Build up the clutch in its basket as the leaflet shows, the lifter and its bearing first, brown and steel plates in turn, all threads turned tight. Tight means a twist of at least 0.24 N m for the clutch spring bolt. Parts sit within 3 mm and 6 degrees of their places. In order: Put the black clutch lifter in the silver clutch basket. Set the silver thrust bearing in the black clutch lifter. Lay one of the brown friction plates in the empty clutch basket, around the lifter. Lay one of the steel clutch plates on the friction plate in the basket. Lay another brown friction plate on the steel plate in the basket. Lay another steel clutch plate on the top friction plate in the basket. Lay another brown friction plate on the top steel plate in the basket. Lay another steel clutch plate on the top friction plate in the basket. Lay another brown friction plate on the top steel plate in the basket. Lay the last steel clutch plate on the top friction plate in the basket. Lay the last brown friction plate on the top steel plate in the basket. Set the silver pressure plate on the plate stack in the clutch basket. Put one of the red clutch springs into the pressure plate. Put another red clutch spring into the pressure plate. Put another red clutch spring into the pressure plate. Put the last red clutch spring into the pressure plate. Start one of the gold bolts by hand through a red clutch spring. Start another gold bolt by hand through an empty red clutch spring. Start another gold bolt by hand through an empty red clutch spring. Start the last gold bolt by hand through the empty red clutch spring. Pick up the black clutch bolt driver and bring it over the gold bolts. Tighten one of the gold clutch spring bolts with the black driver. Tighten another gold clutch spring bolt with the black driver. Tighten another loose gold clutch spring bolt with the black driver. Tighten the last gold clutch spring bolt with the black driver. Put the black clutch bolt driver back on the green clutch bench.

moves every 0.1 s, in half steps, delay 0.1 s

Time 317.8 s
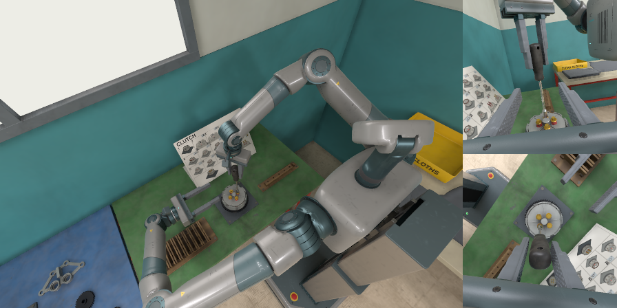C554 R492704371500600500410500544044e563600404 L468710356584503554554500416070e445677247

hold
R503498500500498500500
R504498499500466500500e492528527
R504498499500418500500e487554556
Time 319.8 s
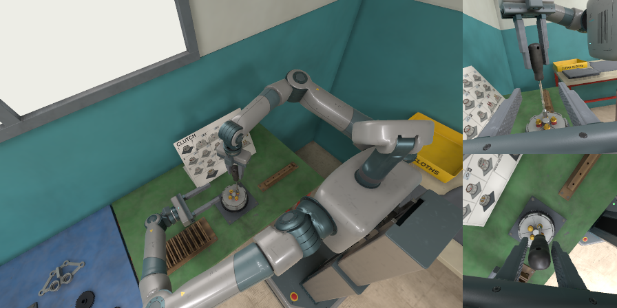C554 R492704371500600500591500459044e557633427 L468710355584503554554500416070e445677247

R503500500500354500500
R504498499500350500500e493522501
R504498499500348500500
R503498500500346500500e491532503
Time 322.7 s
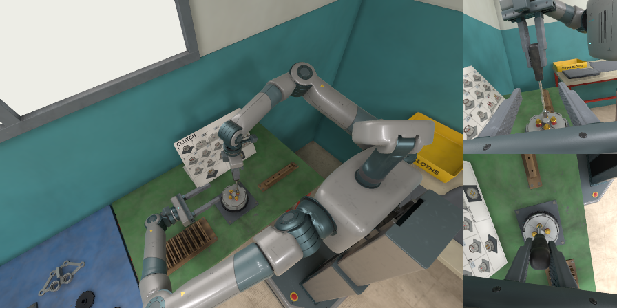C554 R492704371500600500516500401029e559624423 L468710355584503554554500416070e445677247

R504498502501562501500
R504498502503562500500
R504498502503560500500
R503498500501550499500
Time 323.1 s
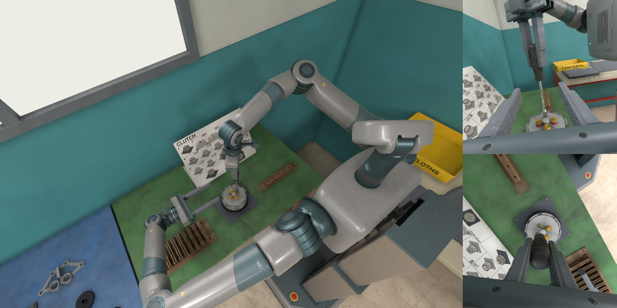C554 R492704371500600499483499401029e560620422 L468710355584503554554500416070e445677247

R503498500500500500500
hold
hold
hold
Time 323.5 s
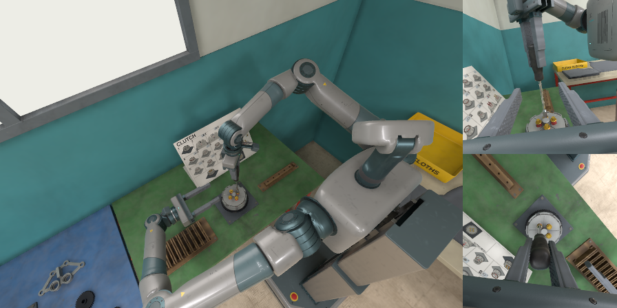C554 R492704371500600499472499404029e560620422 L468710355584503554554500416070e445677247

hold
R504498499500502500500
R504498499500516500500
R504498499500532500500e499488487
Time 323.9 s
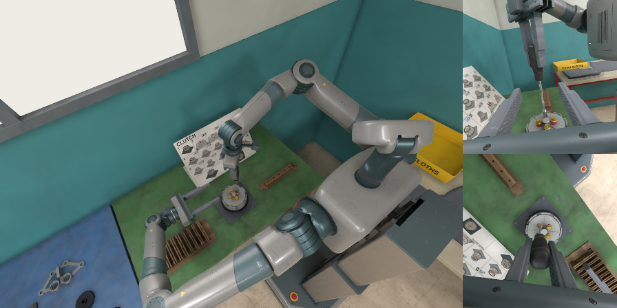C554 R492704371500600499475499403029e560620422 L468710355584503554554500416070e445677247

R504498499500544500500
R504498499500546500500
R503498500500538500500
hold
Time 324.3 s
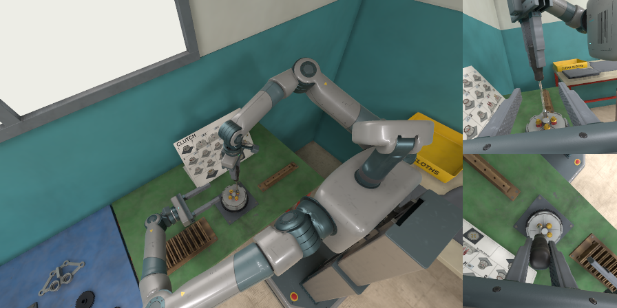C554 R492704371499600499458499409029e560618420 L468710355584503554554500416070e445677247

hold
hold
hold
R504498499500494500500
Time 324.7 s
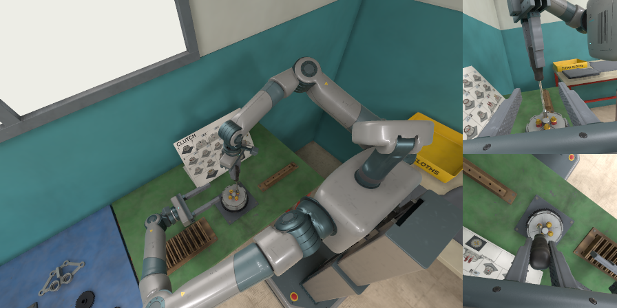C554 R492704371500600499450499413029e560617420 L468710355584503554554500416070e445677247

R504498499500484500500
R504492499500482500500
R504484499
R503478500
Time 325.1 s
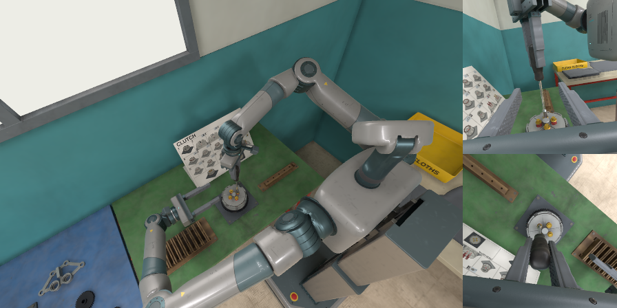C554 R492703371500600499456499410029e560618420 L468710355584503554554500416070e445677247

R504476499
hold
R503488500
hold
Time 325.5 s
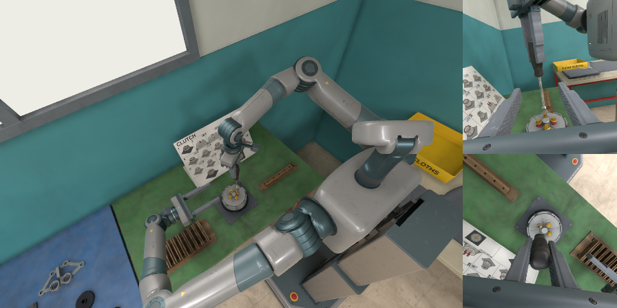C554 R492700371500600499457499410029e561617420 L468710355584503554554500416070e445677247

hold
hold
hold
R500498500501456501500e491514503
R497498500501412501500
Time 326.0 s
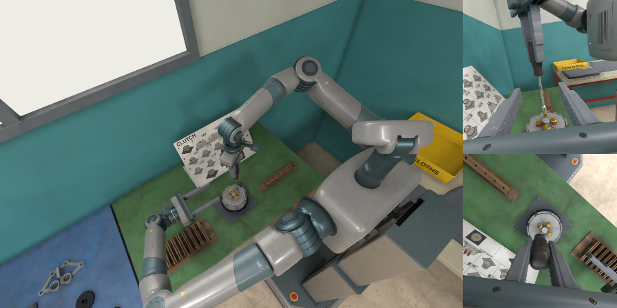C554 R492700371500600499457499410029e561617420 L468710355584503554554500416070e445677247

R494498500501374501500e483546514
R493500501500362500500
R493498501500358500500e481552512
R494498503501356501500
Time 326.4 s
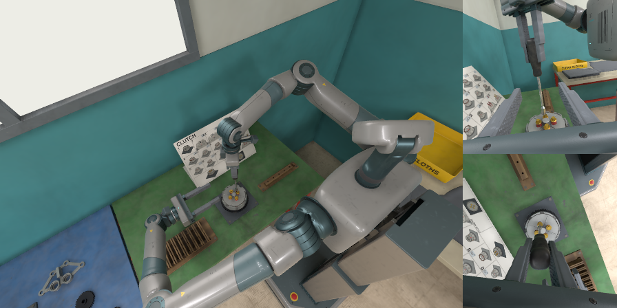C554 R491700371499600500511500401029e559622423 L468710355584503554554500416070e445677247

R494498503501356501500e483546508
R493498501501356501500
R493498501501356501500e482542501
R493498501501356501500
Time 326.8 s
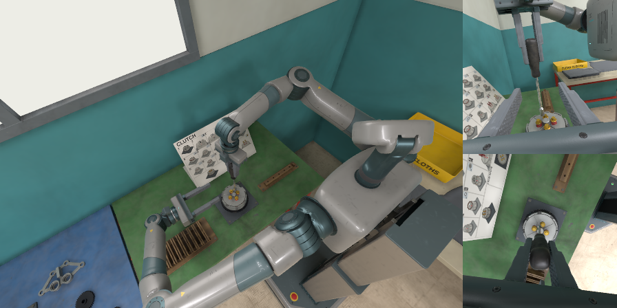C554 R489700372500600499578500437029e557629425 L468710355584503554554500416070e445677247

R493498501501356501500e484536498
R493498501501356501500
R491498503501356501500e485532495
R493498501500356500500e485534495
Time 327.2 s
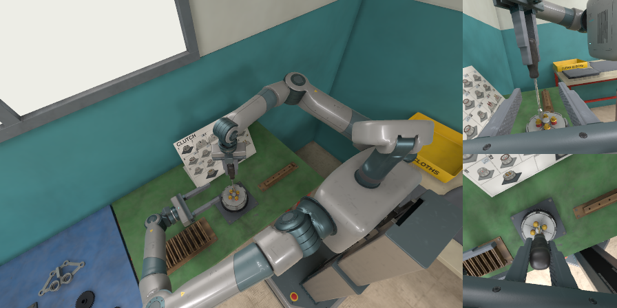C554 R488700372500600500599500511029e555635425 L468710355584503554554500416070e445677247

R493498501500356500500
R493500501500356500500e485532492
R493500501501356501500
R493498501501356501500e490520493
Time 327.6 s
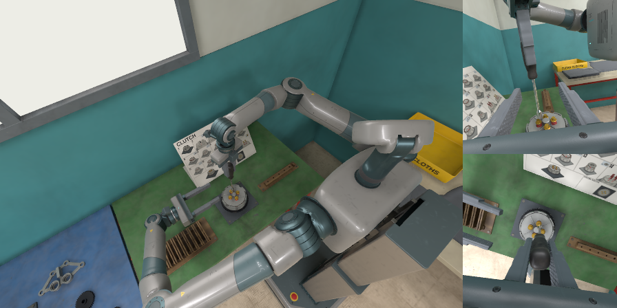C554 R486700373500600500562500579029e553641425 L468710355584503554554500416070e445677247

R494498503501356501500
R494498503501362501500
R496498501500398500500
hold
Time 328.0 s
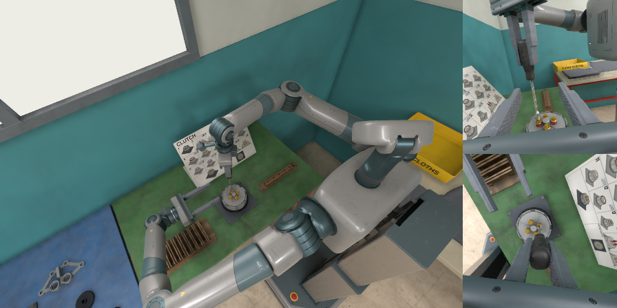C554 R484701373499600500488500599029e552644425 L468710355584503554554500416070e445677247

hold
hold
hold
hold
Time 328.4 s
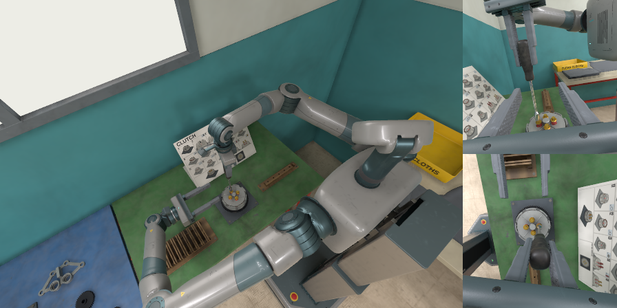C554 R484701373500600500464500593029e551645424 L468710355584503554554500416070e445677247

R504498499
R504500499
R504502499
R504504499
R506504500
R506504500
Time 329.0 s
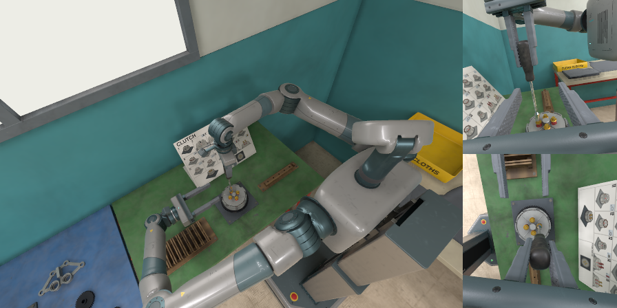C554 R484701373500600500464500593029e551646424 L468710355584503554554500416070e445677247

R506504500
R504504499
R504504499
R503504500
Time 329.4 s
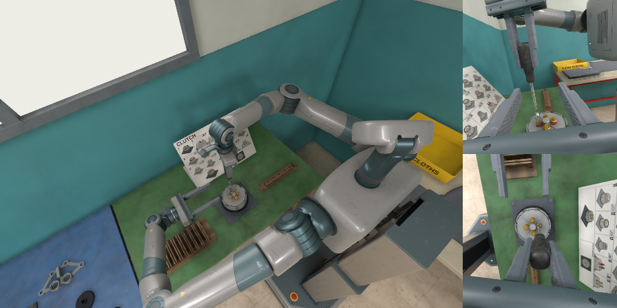C554 R484702373500600500464500593029e551646425 L468710355584503554554500416070e445677247

R503504500
hold
hold
R503500500500546500500
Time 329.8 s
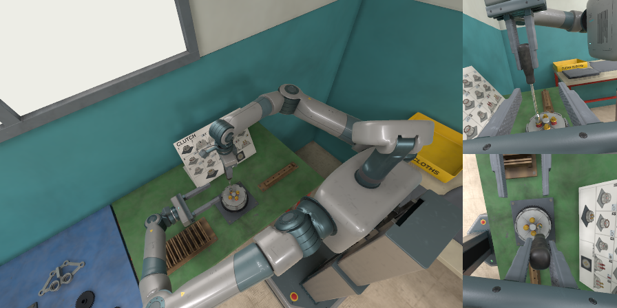C554 R484703373500600500464500593029e551647425 L468710355584503554554500416070e445677247

R503502500500594500500
R506502500500636500500e500488497
R506502500500652500500
R507502499500658500500e502480496
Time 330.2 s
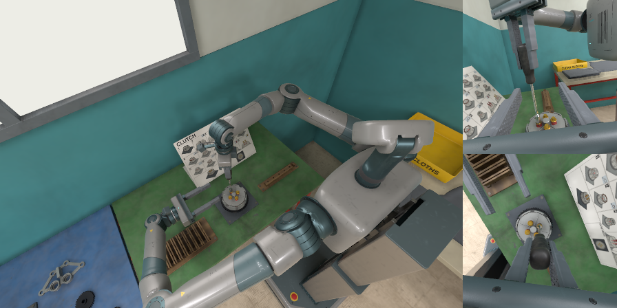C554 R484703373500600500511500599029e551646425 L468710355584503554554500416070e445677247

R507502499500660500500
R507502499500660500500e503474494
R507502499500660500500
R507502499500658500500
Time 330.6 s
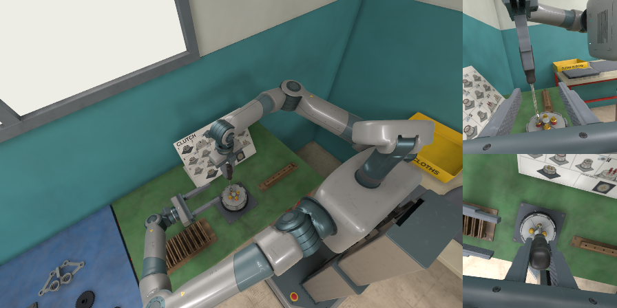C554 R484703373499600500583501556029e552643425 L468710355584503554554500416070e445677247

R506502497500658500500e502474490
R506502497500658500500
R504502496499660499500e500470486
R503502497499660499500
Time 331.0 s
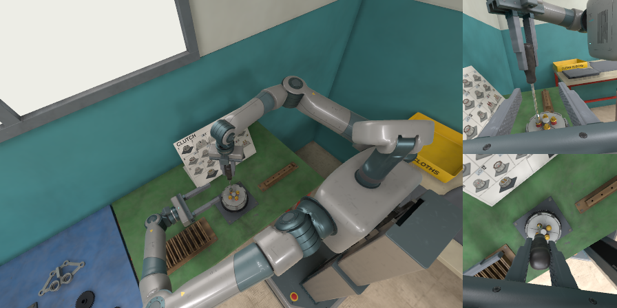C554 R485703373499600500597501474029e553638424 L468710355584503554554500416070e445677247

R503502497499660499500e499466482
R503502497499658499500
R503502497499658499500e501460477
R503502497500658500500
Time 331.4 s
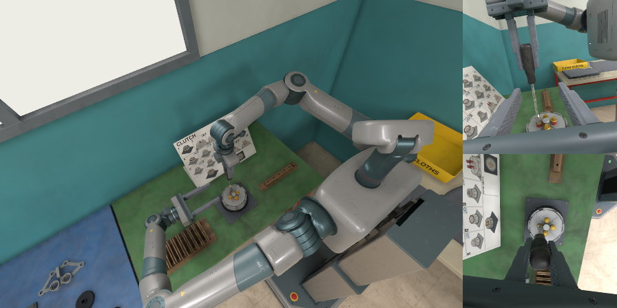C554 R484703372499600500542500409029e554632423 L468710355584503554554500416070e445677247

R503502497499660499500
R503502497499660499500e499464473
R501502499499658499500
R501502499499658499500
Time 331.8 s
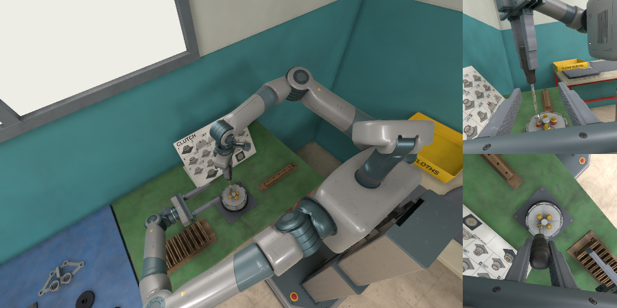C554 R484703372499600500458500409029e555626420 L468710355584503554554500416070e445677247

R501502499500658500500e502460468
R501502499500658500500
R503502500500658500500e504454461
R503502500500658500500
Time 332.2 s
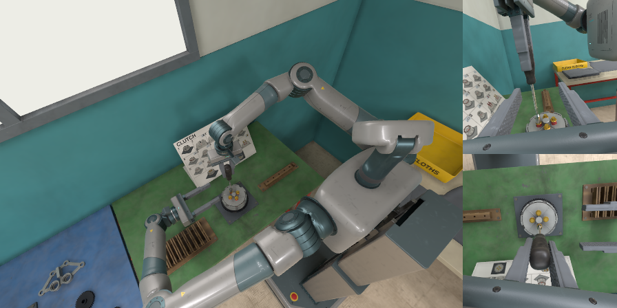C554 R484703372500600500404500473029e556619415 L468710355584503554554500416070e445677247

R504502502499650501500e504454458
R503502500500610500500
R503502500500564500515
hold
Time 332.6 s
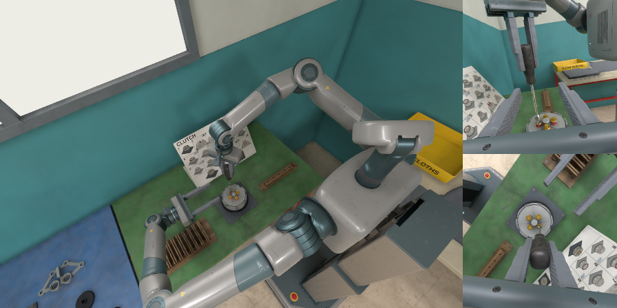C554 R484703373500600500411500545029e557611410 L468710355584503554554500416070e445677247

hold
hold
R506498500500492500500
R504498499500450500500
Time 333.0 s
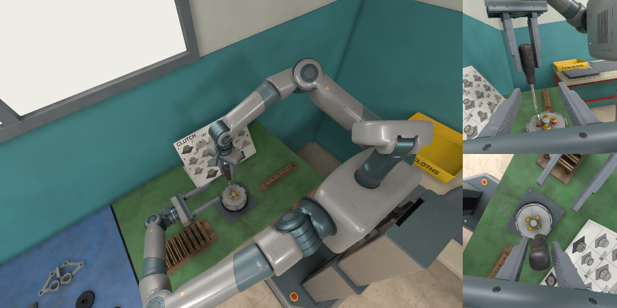C554 R484704373500600500414500551044e557610408 L468710355584503554554500416070e445677247

R504498499500402500500e491536528
R503498500500364500500
R503498500500346500500e489552535
R504498502500342500500
